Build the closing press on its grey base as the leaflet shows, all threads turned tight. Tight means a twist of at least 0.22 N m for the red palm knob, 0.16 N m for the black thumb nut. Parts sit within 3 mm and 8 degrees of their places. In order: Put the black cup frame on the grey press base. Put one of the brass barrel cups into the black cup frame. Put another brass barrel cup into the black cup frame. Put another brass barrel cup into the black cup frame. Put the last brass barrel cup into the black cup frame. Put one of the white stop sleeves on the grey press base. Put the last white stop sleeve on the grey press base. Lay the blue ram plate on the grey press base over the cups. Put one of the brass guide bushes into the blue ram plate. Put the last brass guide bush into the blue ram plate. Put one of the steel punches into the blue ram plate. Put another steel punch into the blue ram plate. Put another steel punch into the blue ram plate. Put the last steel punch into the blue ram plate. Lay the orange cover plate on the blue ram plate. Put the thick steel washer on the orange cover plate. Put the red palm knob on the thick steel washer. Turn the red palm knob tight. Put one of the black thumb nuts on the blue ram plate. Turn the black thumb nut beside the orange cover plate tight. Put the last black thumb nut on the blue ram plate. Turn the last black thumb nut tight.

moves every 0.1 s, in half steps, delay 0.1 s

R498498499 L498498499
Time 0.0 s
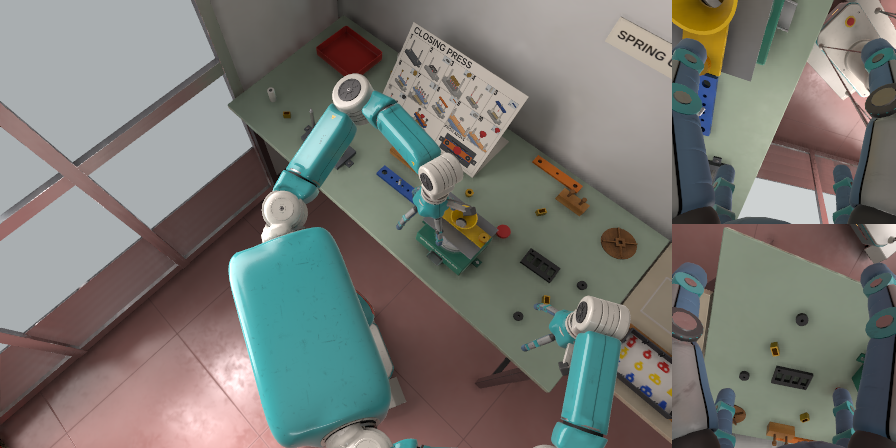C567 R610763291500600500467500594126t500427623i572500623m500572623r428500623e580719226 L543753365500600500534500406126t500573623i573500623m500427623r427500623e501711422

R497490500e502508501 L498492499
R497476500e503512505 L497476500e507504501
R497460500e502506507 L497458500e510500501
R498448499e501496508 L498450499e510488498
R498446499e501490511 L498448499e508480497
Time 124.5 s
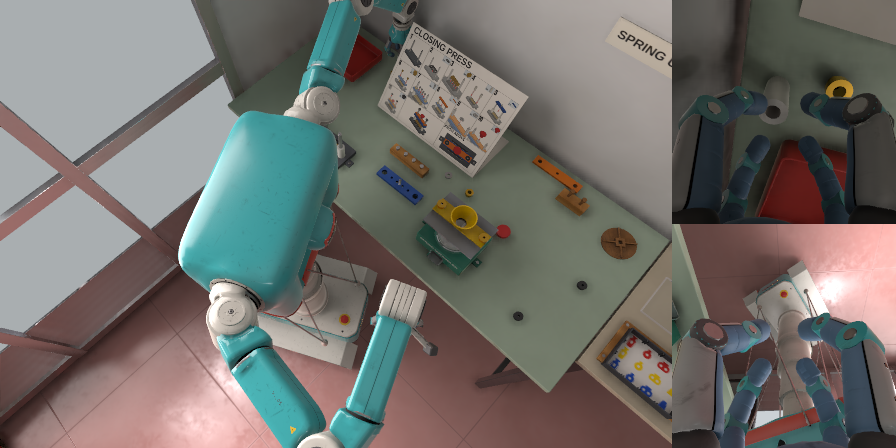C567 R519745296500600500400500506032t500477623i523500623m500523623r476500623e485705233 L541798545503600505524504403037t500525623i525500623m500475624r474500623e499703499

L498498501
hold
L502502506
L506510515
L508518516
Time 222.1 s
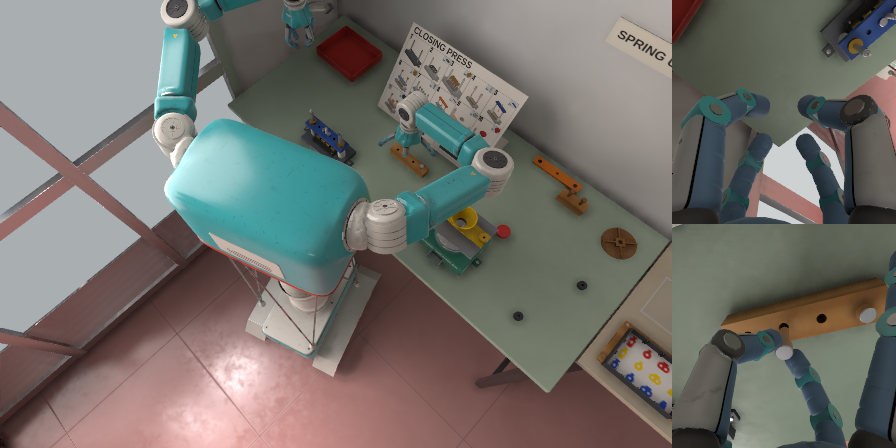C567 R540801444500600500473500404009t500488623i586500617m500510623r417500618e580736385 L462740504500600500570500429032t500523623i523500623m500478623r477500623e393699482

hold
hold
R459478512i497500501r502500501
R419462524502502499500
R401454530
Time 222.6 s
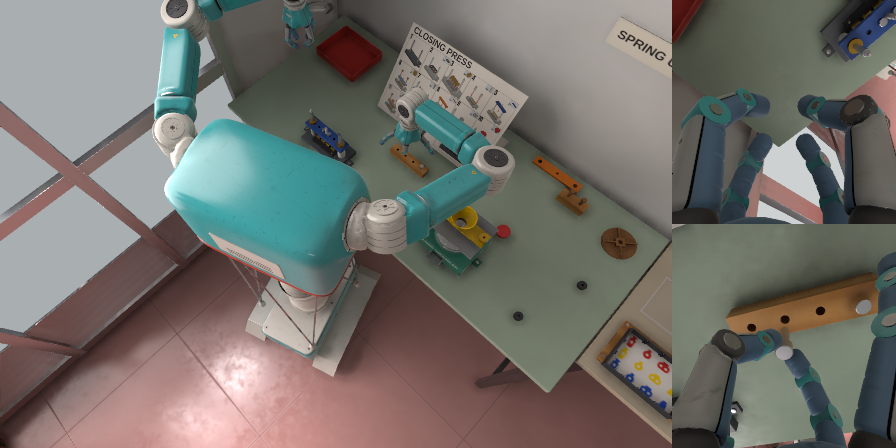C567 R537798445500600500473500404009t500488623i580500620m500510623r422500621e579735387 L462740504500600500570500429032t500523623i523500623m500478623r477500623e393699482

R402456527i498500501e448482565
R404456526502502499500
R402456527
R402456527502502499500
R403454529
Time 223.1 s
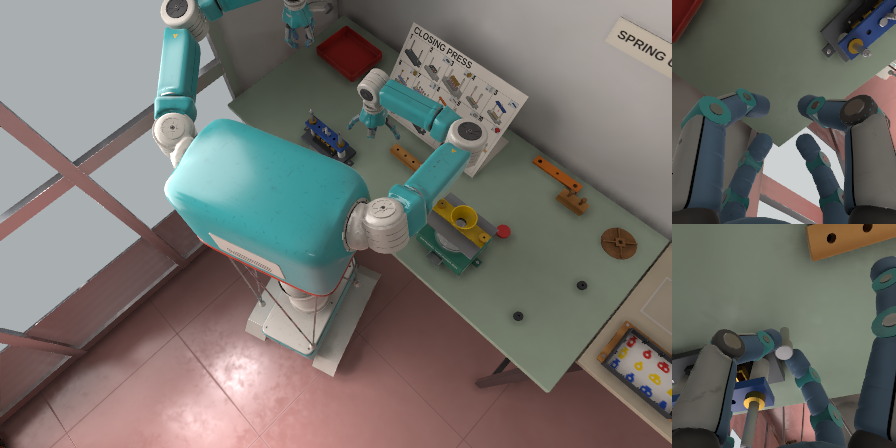C567 R511787453501600501471502404009t500488623i577500621m500510623r423500621e564731405 L462740504500600500570500429032t500523623i523500623m500478623r477500623e394699482

R405456528503502501500
R402456527503502501500
R404456526502502499500
R404458526502502499500
R412470525
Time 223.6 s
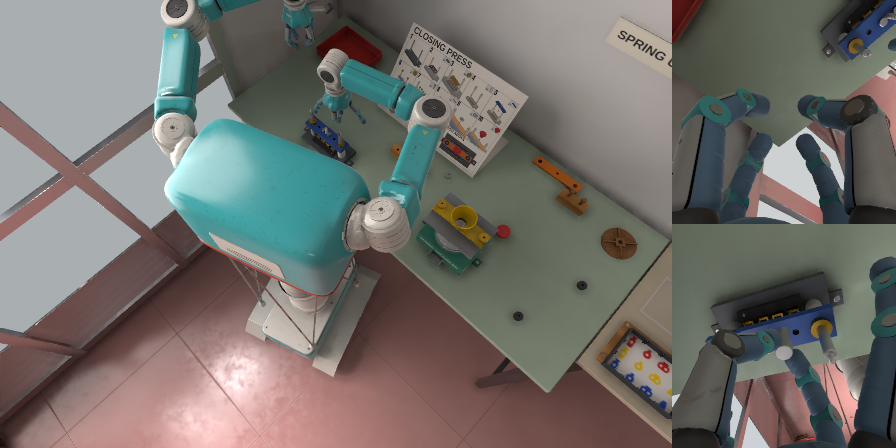C567 R485776461501600503470503405009t500488623i577500621m500510623r423500621e543725418 L462740504500600500570500429032t500523623i523500623m500478623r477500623e394699482

R428490520500502500500
R457530511
R483566506
R499576503503500501500
R500564500
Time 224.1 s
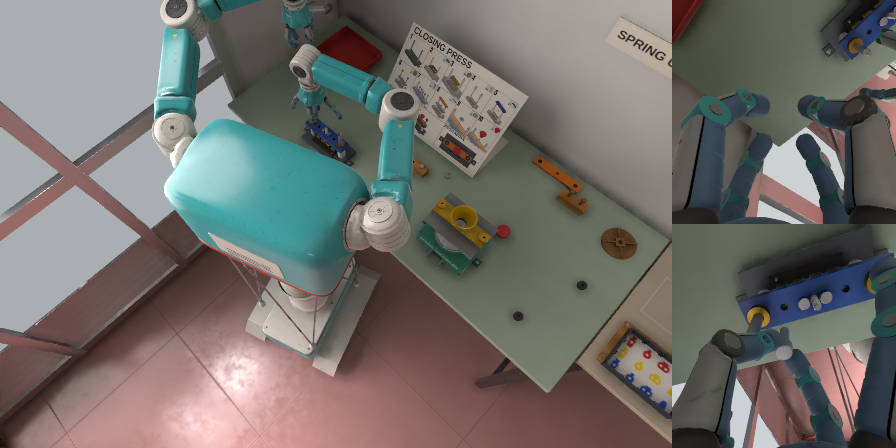C567 R470779466502600503468503405009t500488623i577500621m500510623r423500621e527727422 L462740504500600500570500429032t500523623i523500623m500478623r477500623e394699482

R499536498
hold
hold
hold
R501502497
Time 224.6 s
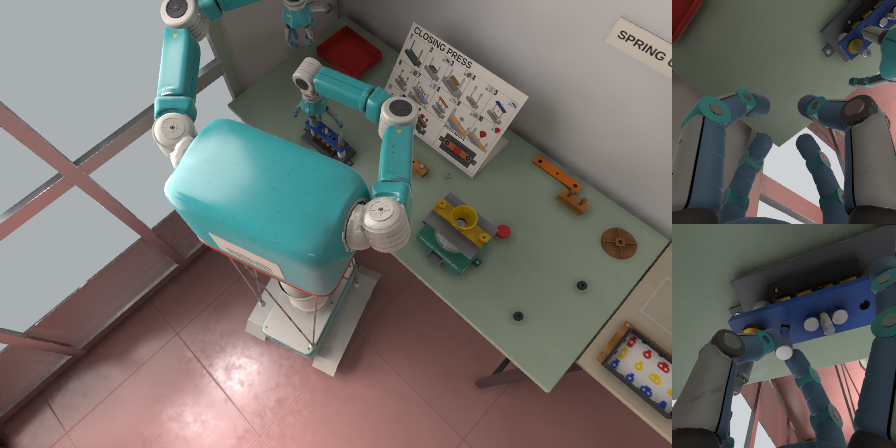C567 R470789466502600504468504405009t500488623i577500621m500510623r423500621e527732421 L462740504500600500570500429032t500523623i523500623m500478623r477500623e393699482

R502506499497500499500
hold
hold
hold
R499496498501500502500
hold
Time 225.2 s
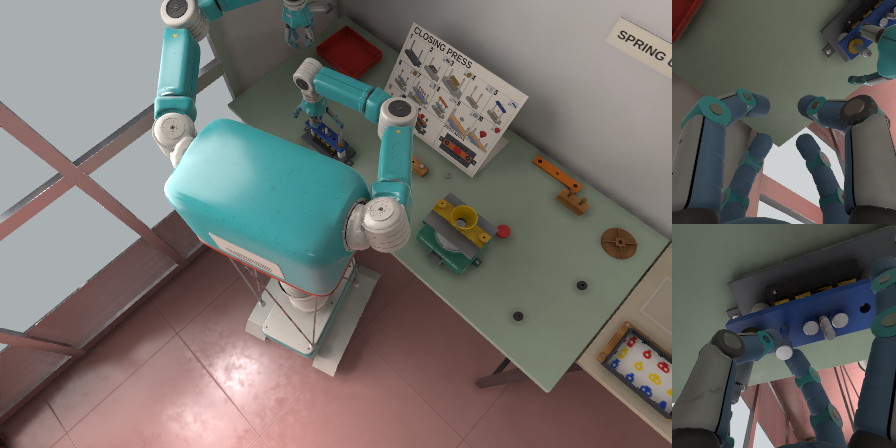C567 R470790466502600502468503405009t500488623i577500621m500510623r423500621e526732421 L462740504500600500570500429032t500523623i523500623m500478623r477500623e393699482

hold
R498498496501500502500
hold
R499502498501500502500
R499506498
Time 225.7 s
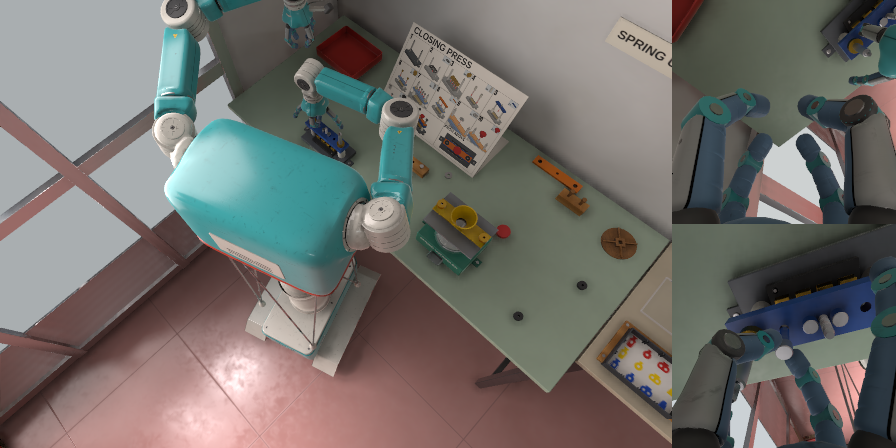C567 R470790466500600503468503405009t500488623i577500621m500510623r423500621e527733421 L462740504500600500570500429032t500523623i523500623m500478623r477500623e393699482

R499504498
hold
hold
R499506498
R499514498
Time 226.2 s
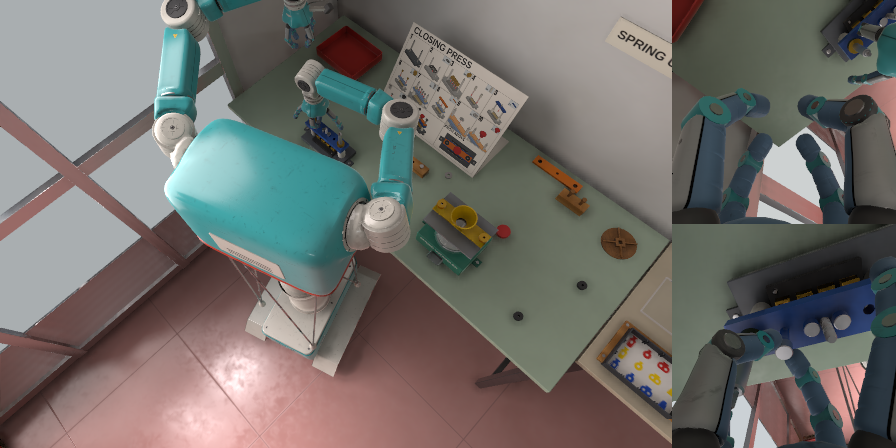C567 R470791466500600503468503405009t500488623i577500621m500510623r423500621e528734421 L462740504500600500570500429032t500523623i523500623m500478623r477500623e393699482

R499518498
R500516500499500498500t500505497m500494497
R500508500t500502499m500498499
R499500498500500500500t500499500m500501500
R499498498t500498500m500502500
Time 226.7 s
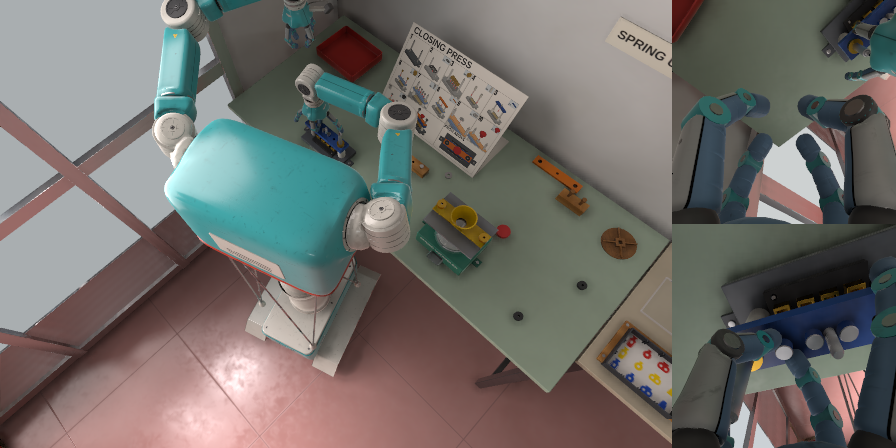C567 R470795466500600502469502405010t500488623i577500621m500511623r423500621e526736421 L462740504500600500570500429032t500523623i523500623m500478623r477500623e393699482

Rt500497500m500503500
Rt500496500m500505500
Rt500495500i509500495m500508500r491500495
Ri512500493m500508501r488500493
Rt500498500i511500493m500507501r488500492
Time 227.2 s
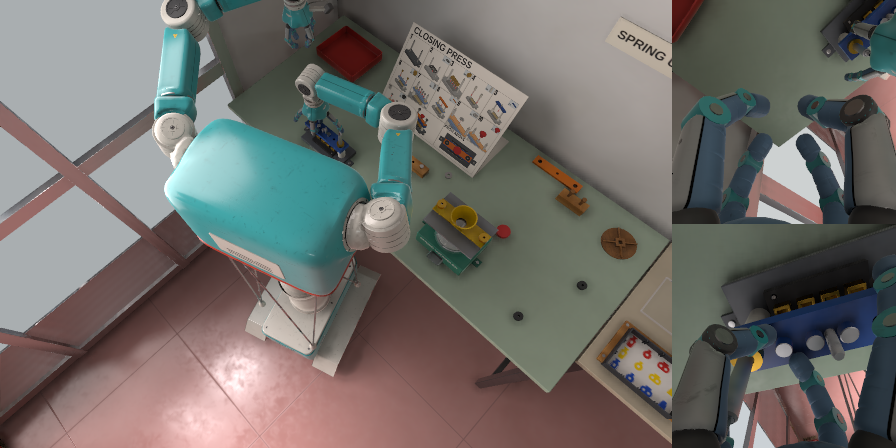C567 R470795466500600502468502405021t500482623i581500619m500516622r419500619e527736421 L462740504500600500570500429032t500523623i523500623m500478623r477500623e393699482

Ri510500493m500506501r490500493
R499494498i508500494r492500493e501490502
R499470498i506500495r494500495
R499450498i504500497m500500501
R499460498m500497500
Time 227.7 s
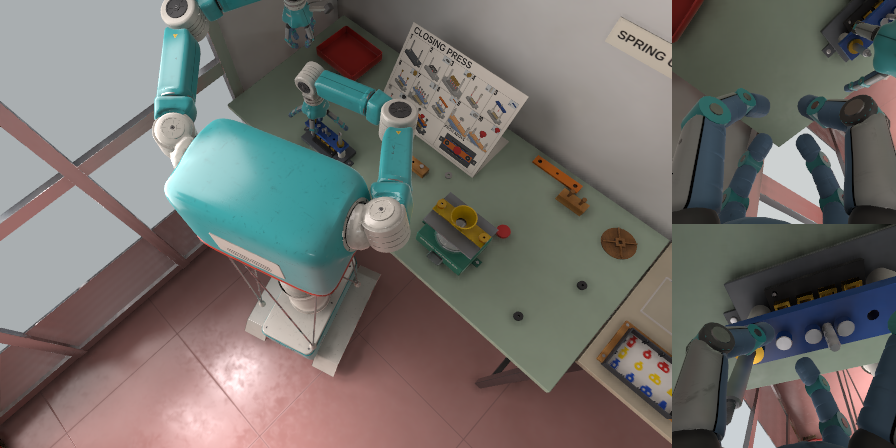C567 R470791466500600503468502405028t500481623i594500610m500522623r406500610e527734421 L462740504500600500570500429032t500523623i523500623m500478623r477500623e393699482

Rr499500499
hold
hold
R501456497m500499500
R506420493500502500500t500499500m500501500
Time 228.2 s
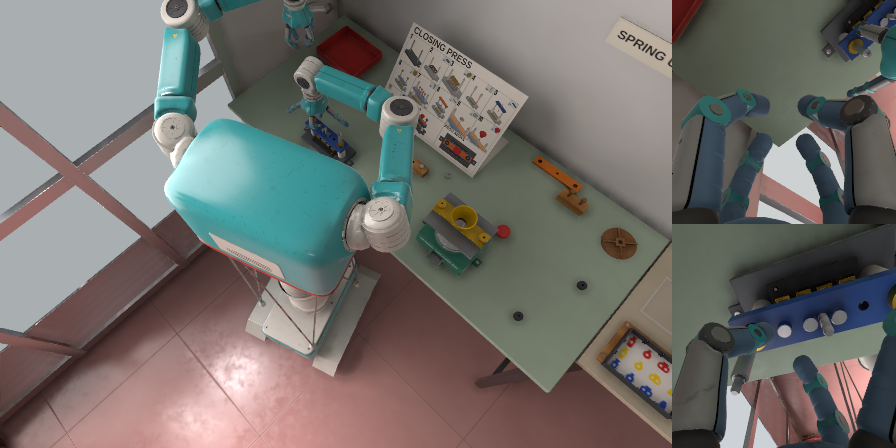C567 R470788466500600502468502405025t500481623i596500609m500519623r404500609e527731421 L462740504500600500570500429032t500523623i523500623m500478623r477500623e393699482

R528428485500506500500
R555460475498514501500t500499500
R580482468500518500500
R590496461500520500500
R591500458498522501500
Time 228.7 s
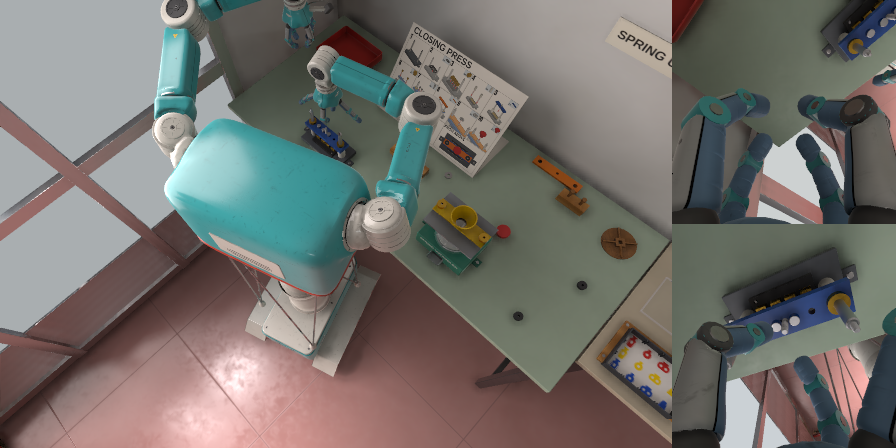C567 R483775461500600503459502409027t500480623i596500609m500520623r404500609e540726419 L462740504500600500570500429032t500523623i523500623m500478623r477500623e393699482

R591502458498522501500
R592502460499522498500
R594502459499522498500e577496447
R592500460498522501500
R592502460498522501500
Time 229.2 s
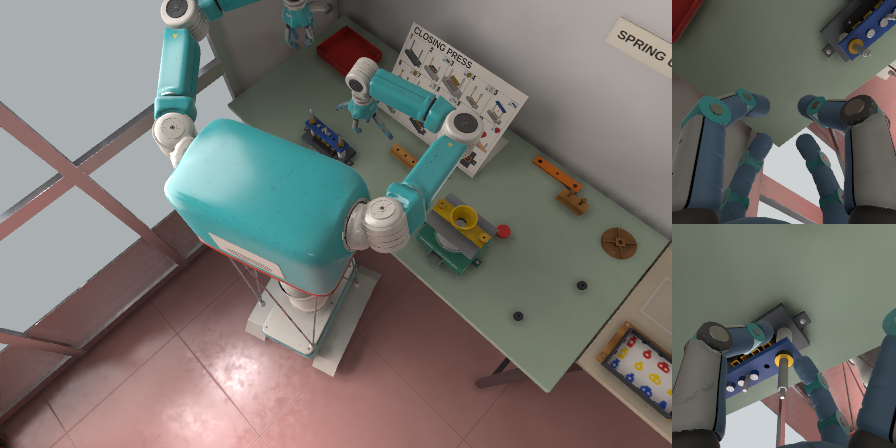C567 R508776450501600502441502420027t500480623i596500609m500520623r404500609e563727406 L462740504500600500570500429032t500523623i523500623m500478623r477500623e393699483

R592502460500522500500
R592502460500522500500
R591504458498522501500
R587510460498522501500
R581524465500522500500
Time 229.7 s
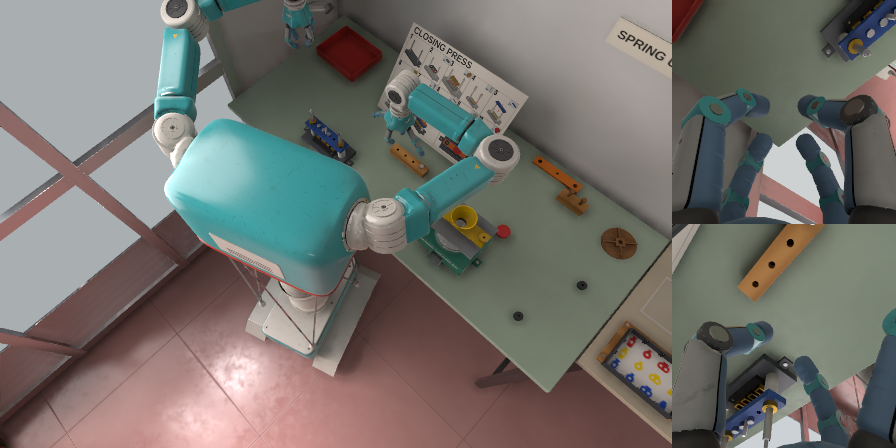C567 R533778439500600501425500434027t500480623i596500609m500520623r404500609e580727387 L462740504500600500570500429032t500523623i523500623m500478623r477500623e393699482

R572542469499522498500
R563560474497522499500
R552574479500520500500
R535580484500514500500
R517574490
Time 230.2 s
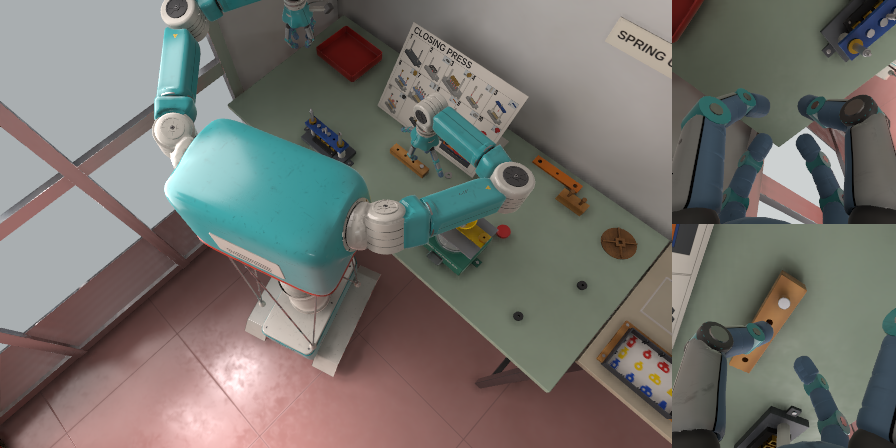C567 R551793432500600500414500449027t500480623i596500609m500520623r404500609e588732372 L462740504500600500570500429032t500523623i523500623m500478623r477500623e393699482

R505544498500502500500
R500514500
hold
hold
R499510498
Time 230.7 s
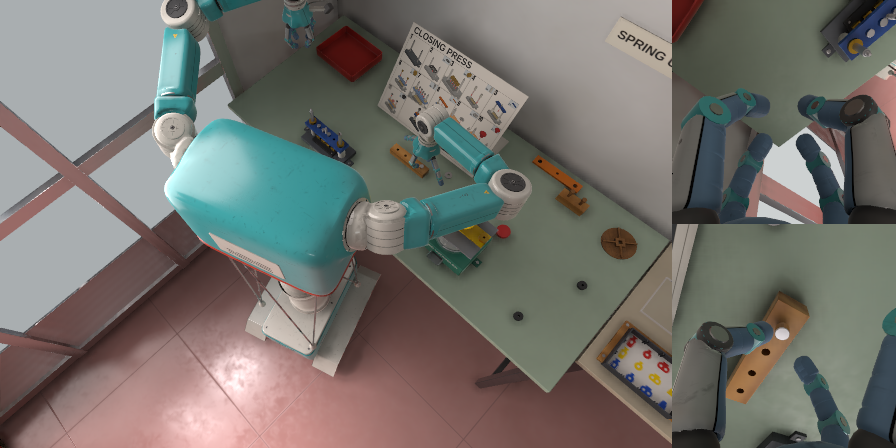C567 R552802432500600500413500451027t500480623i596500609m500520623r404500609e587737370 L462740504500600500570500429032t500523623i523500623m500478623r477500623e393699482

R498524501
R498530501
R498526501
R497516499
R499504498
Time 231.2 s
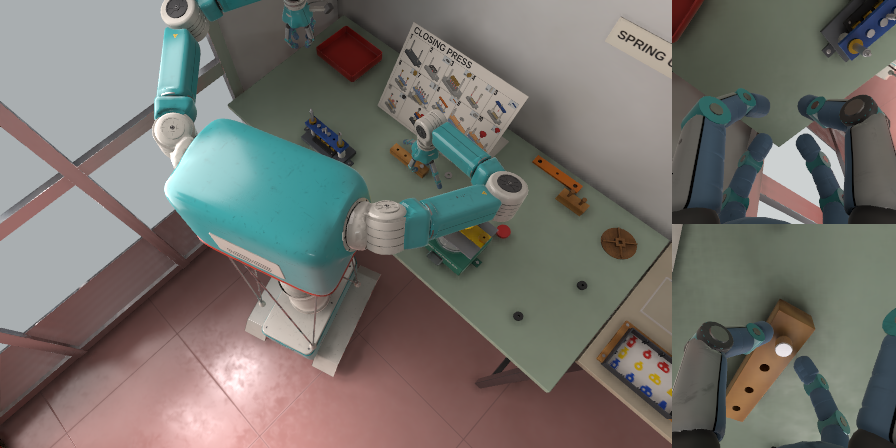C567 R552808432500600500413500451027t500480623i596500609m500520623r404500609e586740370 L462740504500600500570500429032t500523623i523500623m500478623r477500623e393699482

hold
hold
Rt500505500m500495500
hold
Rt500506500m500494500
Rt500506500m500494500
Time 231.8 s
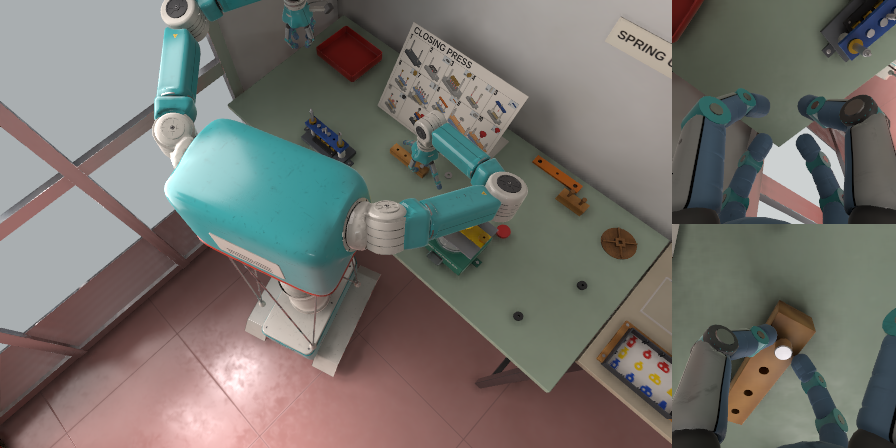C567 R552809432500600500413500451019t500484623i596500609m500517624r404500609e586741370 L462740504500600500570500429032t500523623i523500623m500478623r477500623e393699483

Rt500505500m500494500
Rt500506500m500494500
Rt500500499m500494499
Rt500504498m500494497
Rt500509494i498500501m500487492r502500502
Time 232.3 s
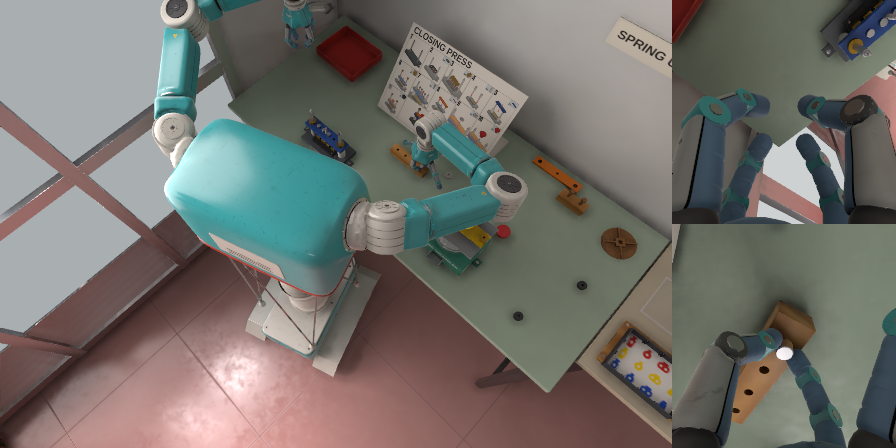C567 R552808432500600500413500451010t500488624i596500609m500511624r404500609e586741370 L462740504500600500570500429032t500523623i523500623m500478623r477500623e393699483

Rt500515492i495500504m500482488r504500503
R499492498t500515491i495500504m500481488r505500504
R499482498i495500504r505500504
R500468500i495500504r505500504
R499450498t500514492i494500504r505500504
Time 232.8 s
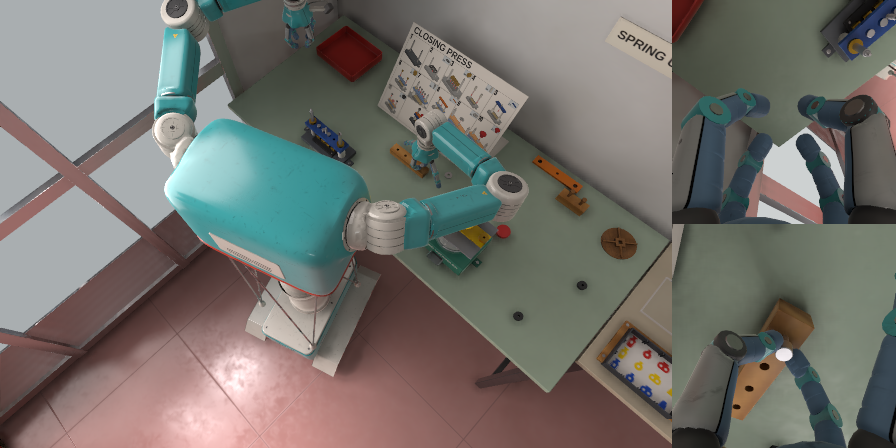C567 R552806432500600500413500451007t500490623i590500613m500510623r409500613e587740370 L462740504500600500570500429032t500523623i523500623m500478623r477500623e393699483

R499452498i494500504r506500504
R499474498i494500504r506500504
Ri494500503r506500503
Ri494500503r506500503
Rr506500503
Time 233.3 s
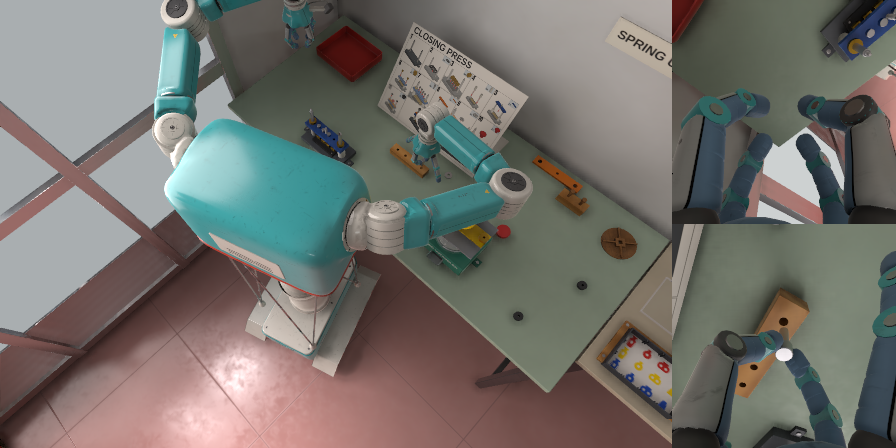C567 R552800432500600500413500451007t500490623i581500619m500510623r418500618e587736370 L462740504500600500570500429032t500523623i523500623m500478623r477500623e394699482

R486478502500494500500i495500502
R463442510500484500500r504500502
R444416517500478500500
R439412517500476500500
R438418517500474500500e478464554
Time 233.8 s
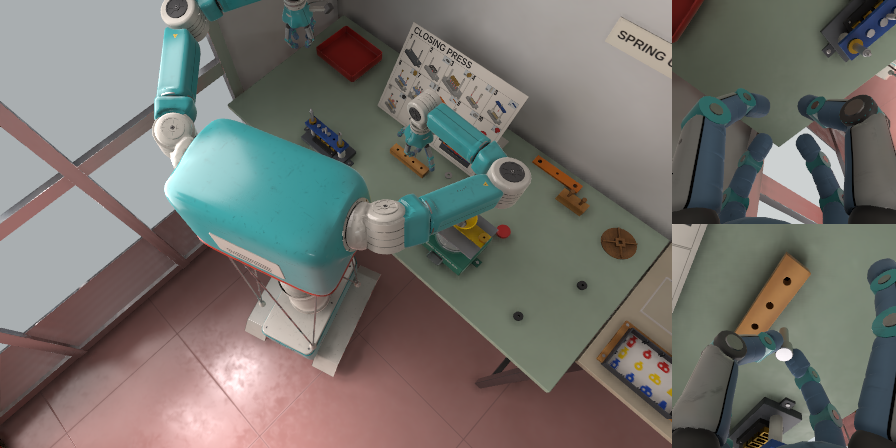C567 R543787435500600500419500441007t500490623i576500621m500510623r423500621e586732375 L462740504500600500570500429032t500523623i523500623m500478623r477500623e394699482

R434428519500474500500e475466555
R426440521500474500500e467472561 L499498498
R420452523500474500500
R412466525500474500500
R407480527500476500500
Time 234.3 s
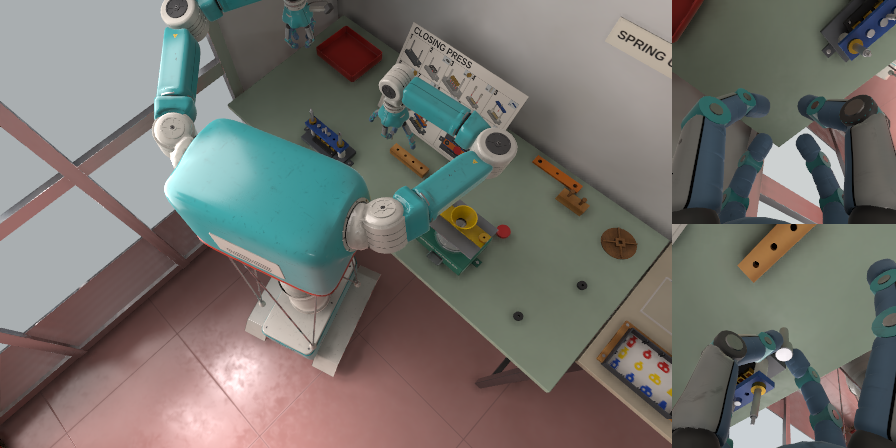C567 R524771441500600500436500423007t500490623i576500621m500510623r424500621e578724390 L462740504500600500570500429032t500523623i523500623m500478623r477500623e394699483

R403488529500476500500
R400492530501474502500
R397494529501474502500
R397496529500476500500
R407504527502478499500
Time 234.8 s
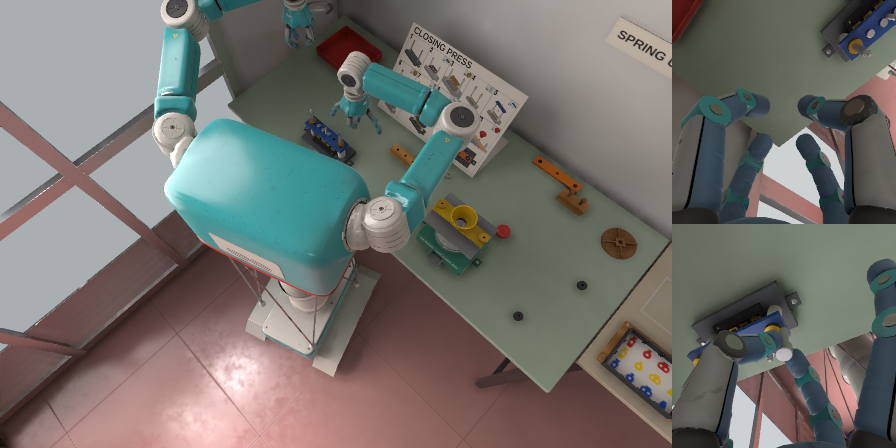C567 R497769449499600500456499410007t500490623i576500621m500510623r424500621e560724409 L462740504500600500570500429032t500523623i523500623m500478623r477500623e394699483

R420516523503480501500
R444538517501486502500
R472566506
R492576502500498500500
R500570500
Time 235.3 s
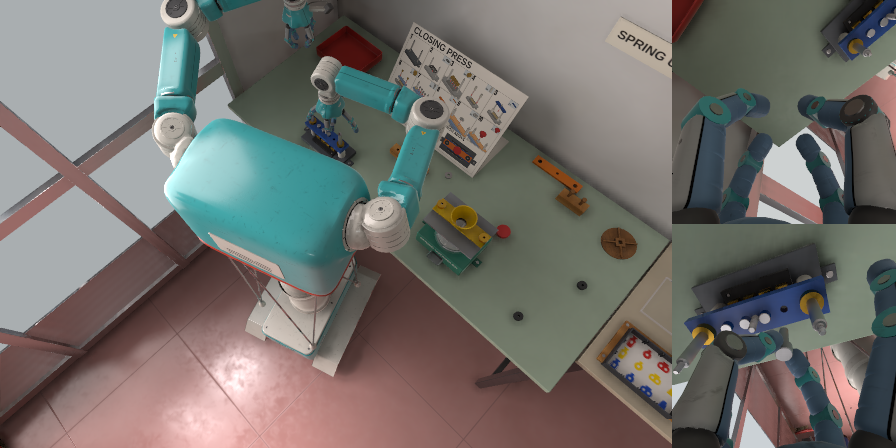C567 R482780454499600500468499405007t500490623i576500621m500510623r424500621e544728417 L462740504500600500570500429032t500523623i523500623m500478623r477500623e394699483

R501548497
R498520496
hold
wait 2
R499500498
R497504497
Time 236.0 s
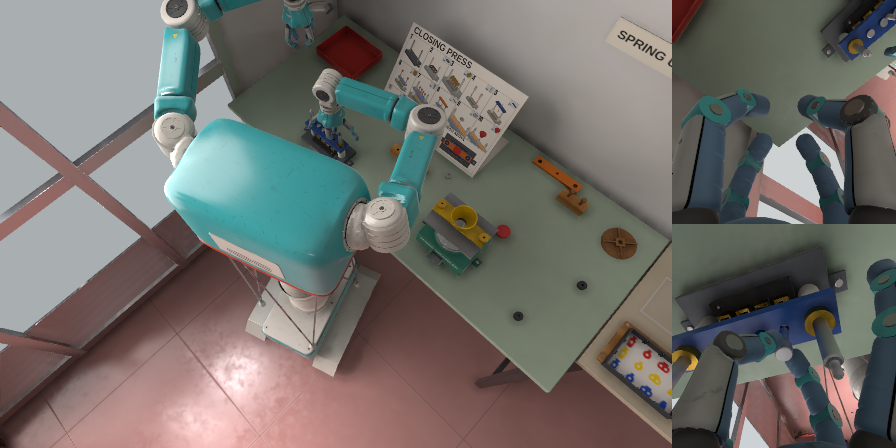C567 R482789454499600500468500405007t500490623i576500621m500510623r424500621e544734416 L462740504500600500570500429032t500523623i523500623m500478623r477500623e394699482

hold
hold
R499496498502500499500
hold
hold
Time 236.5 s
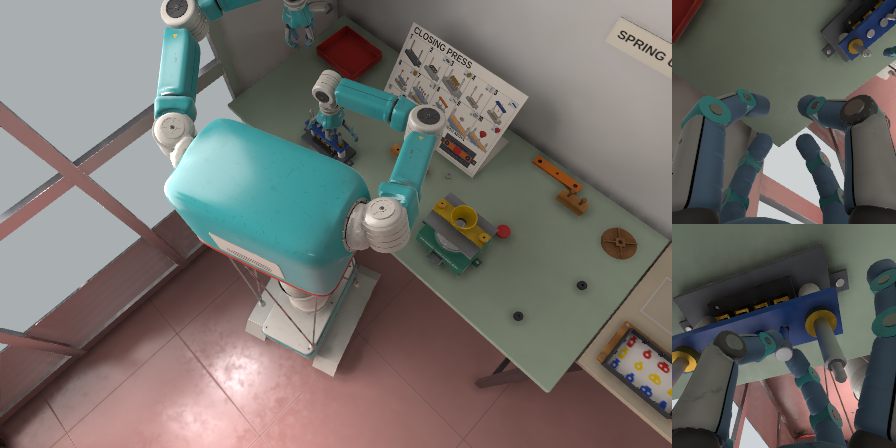C567 R482790454500600500468500405007t500490623i576500621m500510623r424500621e544734416 L462740504500600500570500429032t500523623i523500623m500478623r477500623e394699482

R501498497
R501500497499500498500
R499504498
R499506498
hold
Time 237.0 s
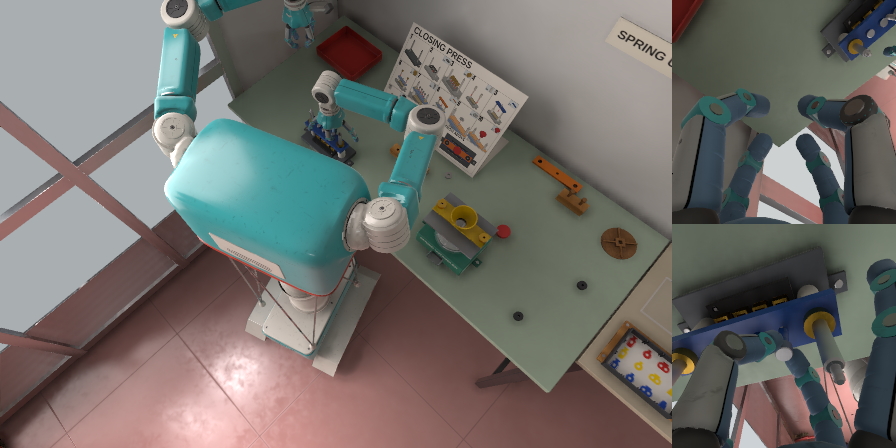C567 R482790454501600500468500405007t500490623i576500621m500510623r424500621e543734416 L462740504500600500570500429032t500523623i523500623m500478623r477500623e394699482

hold
hold
R500504500501500502500
R500512500499500503500
R500518500
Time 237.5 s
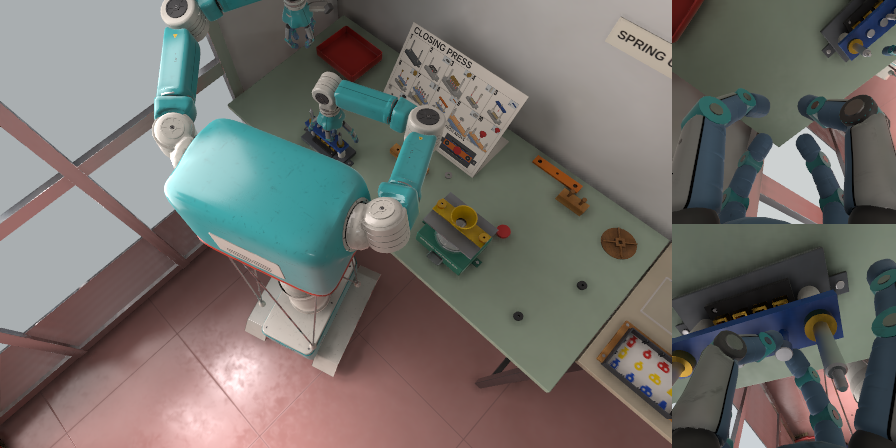C567 R482792454500600500468500405007t500490623i576500621m500510623r424500621e544735416 L462740504500600500570500429032t500523623i523500623m500478623r477500623e394699483

R499516498t500511494m500486492
R499508498501500502500t500504498m500495497
Rt500499500m500501500
Rt500498500m500502500
Rt500497500m500503500
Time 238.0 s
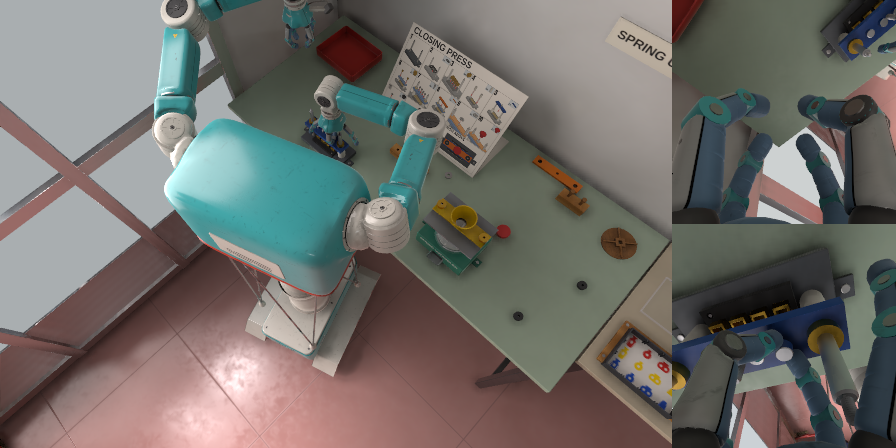C567 R482795454498600500468499405009t500489623i576500621m500511623r424500621e544737415 L462740504500600500570500429032t500523623i523500623m500478623r477500623e394699483

Rt500496500m500504500
Rt500493500i509500495m500507500r491500495
Rt500492500i514500492r488500494
R499498498t500493500m500504500r485500491
Ri512500492r488500492
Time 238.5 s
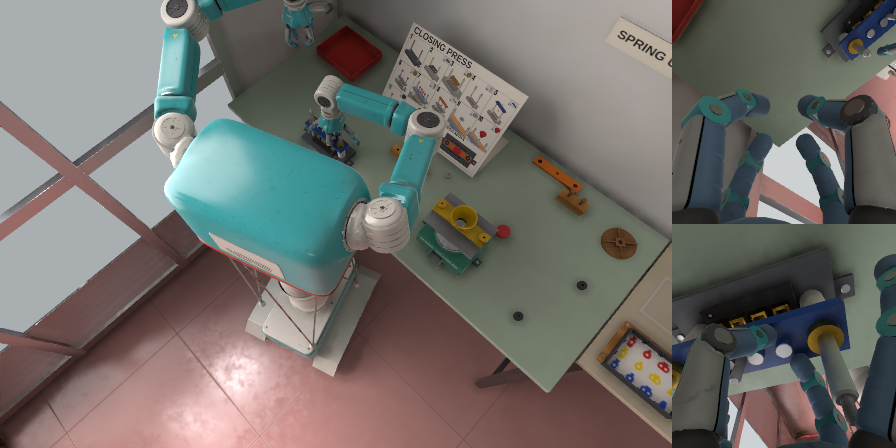C567 R482795454498600500468499405024t500481623i585500617m500518623r415500617e544737415 L462740504500600500570500429032t500523623i523500623m500478623r477500623e394699483

R499494498t500499500i509500494r492500494
R499470498t500501499i507500495m500497499r495500496
R500450500t500507498i501500500m500490496r499500499
R499460498t500512495i496500503m500483492r503500502
Rt500499501i501500499m500501501r499500499
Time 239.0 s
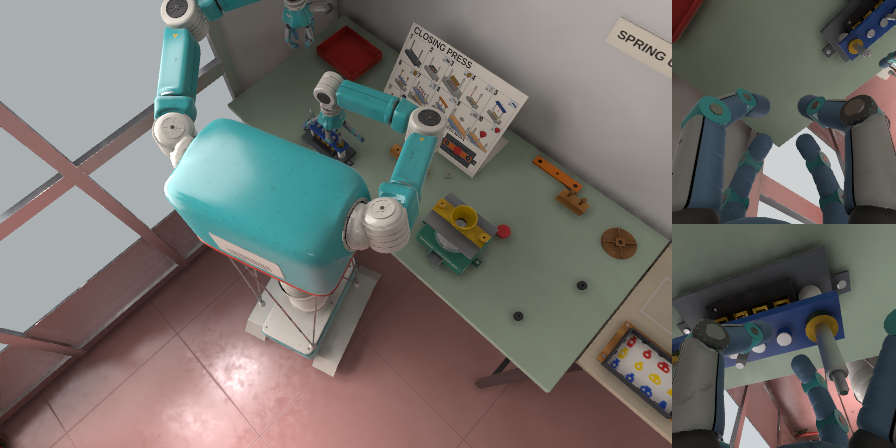C567 R482790454498600500468499405022t500480622i596500609m500516622r405500610e544735416 L462740504500600500570500429032t500523623i523500623m500478623r477500623e394699483

R499496498t500497502m500508503
Rt500495503m500511505
R499494498
R499472498r499500499
R499446498
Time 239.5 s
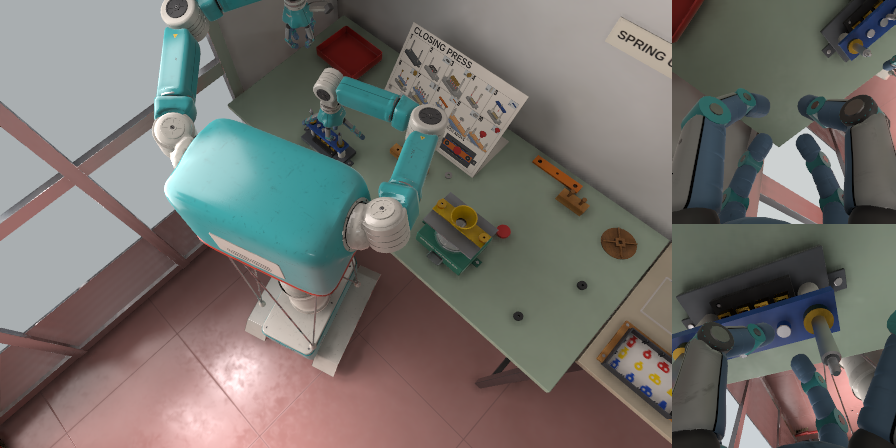C567 R482788454498600500468499405023t500481623i596500609m500518623r404500609e544734416 L462740504500600500570500429032t500523623i523500623m500478623r477500623e394699483

R499434498e502460505
R499438498e499458507
R499460498e501478502
R499484498e500496500
Re498500501
